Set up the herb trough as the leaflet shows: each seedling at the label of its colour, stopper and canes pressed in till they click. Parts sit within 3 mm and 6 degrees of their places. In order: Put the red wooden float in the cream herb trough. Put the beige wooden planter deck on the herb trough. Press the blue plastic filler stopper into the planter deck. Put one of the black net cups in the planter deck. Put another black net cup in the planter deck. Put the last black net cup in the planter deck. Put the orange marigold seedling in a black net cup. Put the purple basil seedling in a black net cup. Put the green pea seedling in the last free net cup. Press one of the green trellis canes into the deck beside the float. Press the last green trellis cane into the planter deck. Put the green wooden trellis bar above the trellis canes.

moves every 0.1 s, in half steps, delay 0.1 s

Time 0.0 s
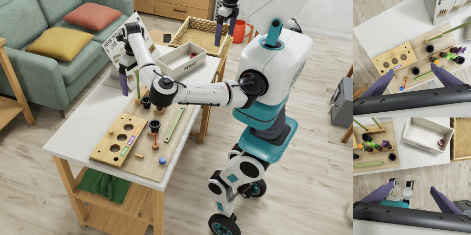C545 R567689583500600500558500582128e627634625 L464708509500600500558500582128e495659443

hold
R500494500 L500494500
R500480500e500482500 L500480500e500482500
R500466500e500464500 L500466500e500464500
R500462500e500458500 L500462500e500458500
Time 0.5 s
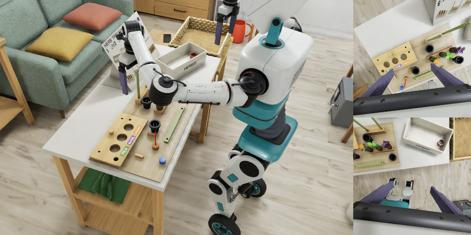C545 R567685583500600500558500582128e627630625 L464704509500600500558500582128e495655443

R500470500e500466500 L500468500e500466500
R500482500e500480500 L500482500e500480500
hold
hold
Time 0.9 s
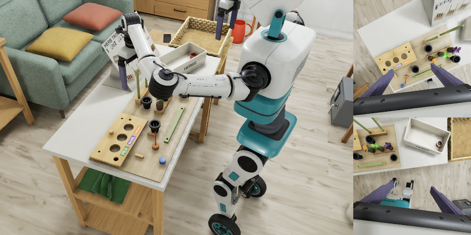C545 R567680583500600500558500582128e627625625 L464700509500600500558500582128e495650443

hold
hold
B499500502
B494500510
B486500523
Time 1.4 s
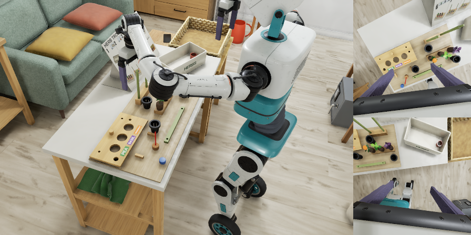C545 R566681582500600500557500582128e627625625 L465700507500600500557500582128e496650441

L501498496 B476499538
R501498496 B468498551
L501498496 B462498561
B458498567
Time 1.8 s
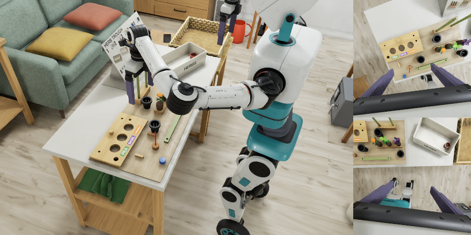C545 R566680567500600500544500590128e620625618 L477700478500600500544500590128e518650418

R500500497 L500500497 B456497571
B455497572
B457497570
B461498564
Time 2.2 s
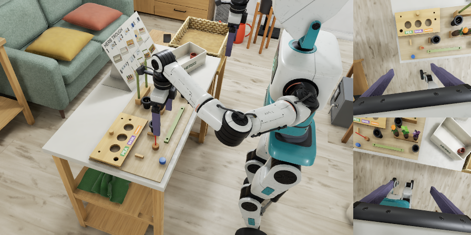C545 R571680545500600500524500597128e611625607 L502700439500600500524500597128e555650389

L500500503 B466498556
B473499545
R499500504 B481499531
L497500503 B490500516
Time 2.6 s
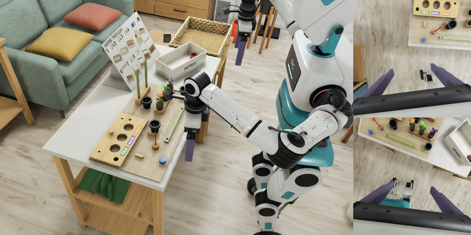C545 R576680532500600500510500599128e607625599 L523699418500600500510500599128e582650375

R497502503 L496502504 B500500508
L496502504 B513500513
R497502500 B527500526
L496504496 B540501541
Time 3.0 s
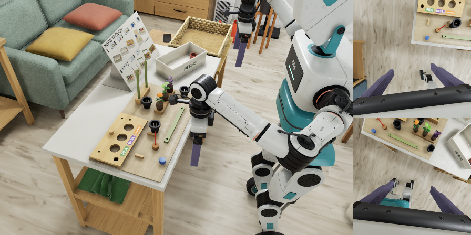C545 R569680530500600500506500600128e598625598 L522699413499600500506500600128e582650373

B550503552
L498502496 B556504560
R498500496 B560504563
B561503564
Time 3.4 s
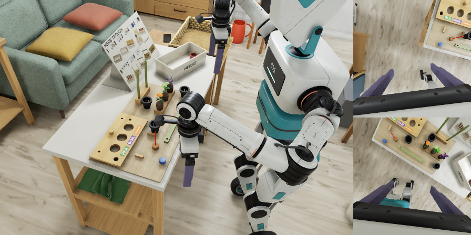C545 R539680513500600500488500599128e555625586 L512700390500600500488500599128e580650362

B559503562
B553503556
B544502546
B532501534
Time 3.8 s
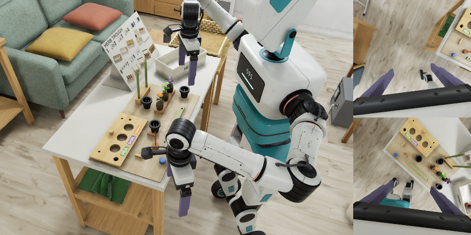C545 R512681493500600500472500596128e517625567 L507700367500600500472500596128e578650351

B519501521
R503498506 L502496504
L502498504
hold
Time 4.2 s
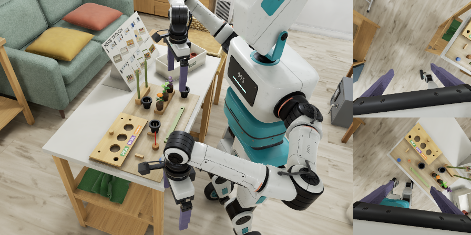C545 R508680488500600500468500595128e509625563 L507700362500600500468500595128e578650348

hold
hold
hold
hold
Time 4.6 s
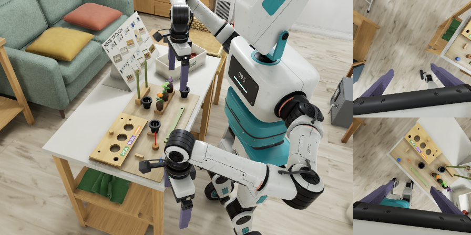C545 R508680489500600500468500595128e509625563 L507700363500600500468500595128e578650348

R490530491500510500500
R475562480500522500500
R466582475500528500500
R465588470500530500500e476522476
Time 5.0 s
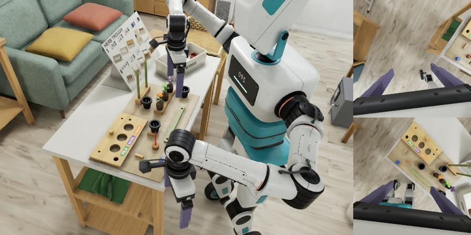C545 R503692485500600500481500598128e506629560 L507700362500600500468500595128e578650348

R465592470499532501500e477522471
R463592469499532501460e476528470
R463592469499532501460e474534466
R463592469499532501460e476534464
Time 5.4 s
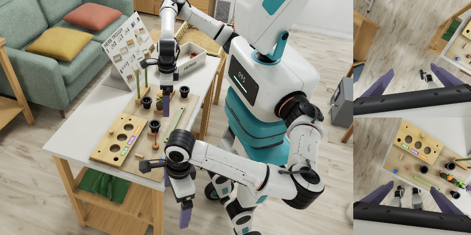C545 R496712478500600501505499600126e500635553 L507700362500600500468500595128e578650348

R463594469499532501460e477536463
R465590470499532501460e478538461
R468578476499528501460e483534465
R474560481499522501460
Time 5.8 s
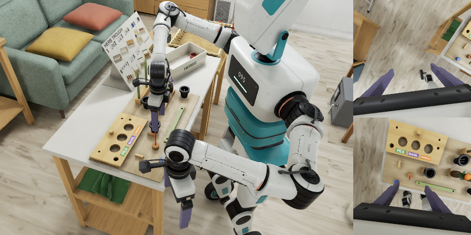C545 R488731472500600501528499596088e496643544 L507700362500600500468500595128e578650348

R487532488499512501460
R496510496499504501465
hold
hold
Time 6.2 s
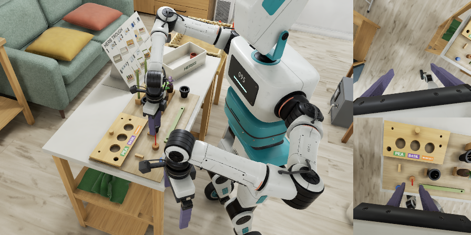C545 R487735471500600500533500594048e495645542 L507700362500600500468500595128e578650348

hold
hold
hold
R500516500
R500532500
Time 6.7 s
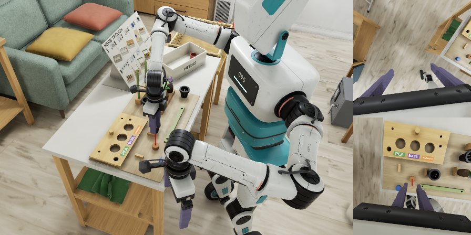C545 R486735471500600500533500594032e495645542 L507700362500600500468500595128e578650348

R500538500
R500534500
R500520500500498500500
R501508499
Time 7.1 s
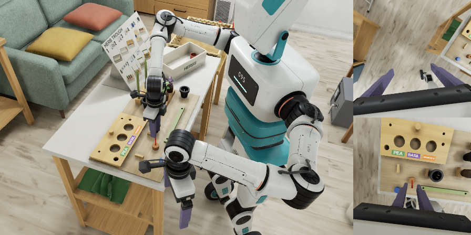C545 R486743471500600500533500594032e494649541 L507700362500600500468500595128e578650348

hold
R501500501500500500468
hold
hold
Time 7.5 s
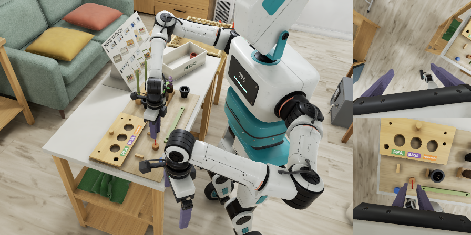C545 R487743471500600500533500595032e494649541 L507700362500600500468500595128e578650348

hold
hold
hold
hold
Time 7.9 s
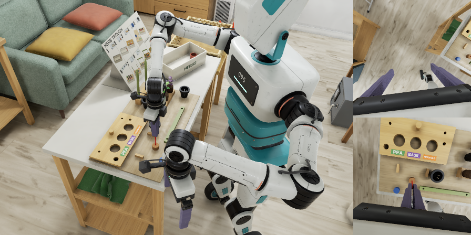C545 R487743471500600500533500595004e494649541 L507700362500600500468500595128e578650348

hold
R502470504500502500500
R503440514500504500500
R510432539500508500500
R518438566500514500500
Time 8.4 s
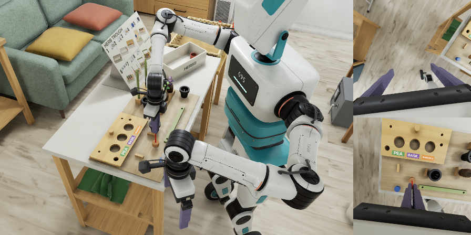C545 R487735473500600500535500594004e496644547 L507700362500600500468500595128e578650348

R522446585501518499500e534468591
R524452595501520499500e541476594
R524456598501520499500e548488598
R523456600501520499500
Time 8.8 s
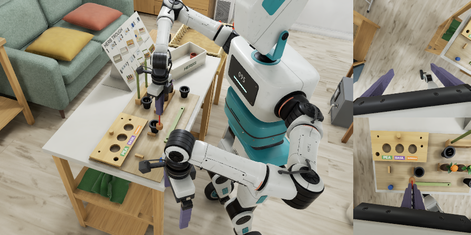C545 R492722495499600499549501587004e505639568 L507700362500600500468500595128e578650348

R523458600503522497500
R523458600503522497500
R521460601501520499500
R523466602501520499500
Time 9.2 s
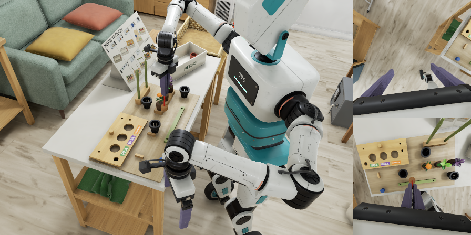C545 R496714513500600499560501580004e519644589 L507700362500600500468500595128e578650348

R523476605504522498500
R522486607504524498500
R522494609503524500500
R522498609501522499500
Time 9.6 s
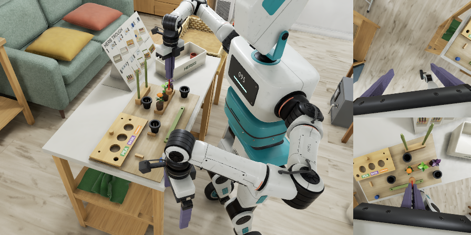C545 R501709536499600499573501569004e537659604 L507700362500600500468500595128e578650348

R522500609503522497500
R522500607504522498500
R520502594504520498500e571548514
R518502581503516500500e571514511
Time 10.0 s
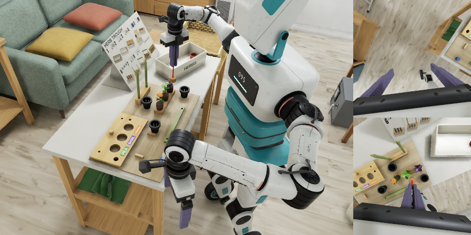C545 R506709561499600499584501555004e555675609 L507700363500600500468500595128e578650348

R518502578503516497500e571496511
R521502590501520499500e572494504
R523502602503522500500e578500501
R526502608503522500500e578488498
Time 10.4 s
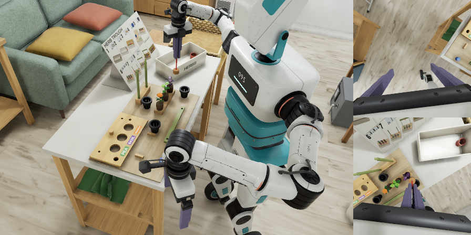C545 R511709580500600499591500542004e572675610 L507700362500600500468500595128e578650348

R527504606501522499500e582472496
R527502606501522501500e578458492
R529502608501522501500e569446490
R532502605503522500500e556442486
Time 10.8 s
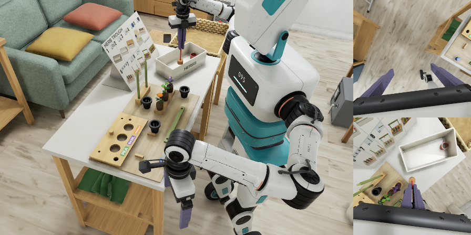C545 R516710600500600499596500529004e588666609 L507700362500600500468500595128e578651348

R532502605503522500500e543436485
R532502605503524500500e536438484
R533502603501524501500e521462489
R536502603501522501500
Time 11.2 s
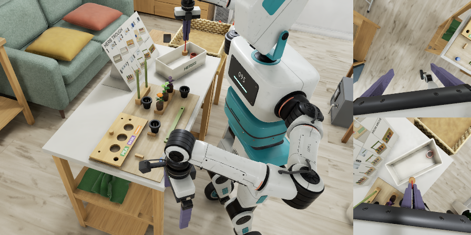C545 R523710623500600499599500511004e595655606 L507700362500600500468500595128e578650348

R539504603501522501500
R541504603503522500500
R543506599501522499500
R538520586501520499500
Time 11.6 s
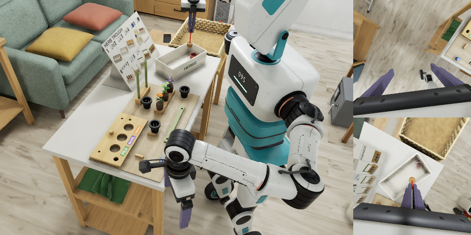C545 R532710645500600499600500495004e594653606 L507700362500600500468500595128e578650348

R531540572501516499500
R520568546501510499500e493530505
R509588522503506500500e503538503
R500588506e504532501
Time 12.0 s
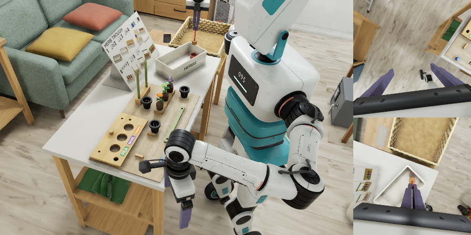C545 R538724659500600500599500484004e592658607 L507700363500600500468500595128e578650348

R499572501500500500500e499526501
R499540499
R499512499
hold
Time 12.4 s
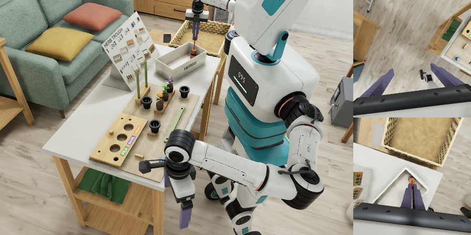C545 R538734659500600500599500484004e592662608 L507700363500600500468500595128e578650348

hold
hold
R500510497
R498520496
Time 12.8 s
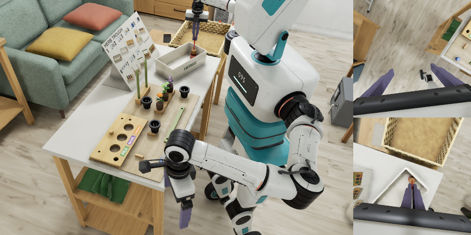C545 R538735659500600500599500484004e592662607 L507700362500600500468500595128e578650348

R500524497
R500522500
R500522500
R497522500
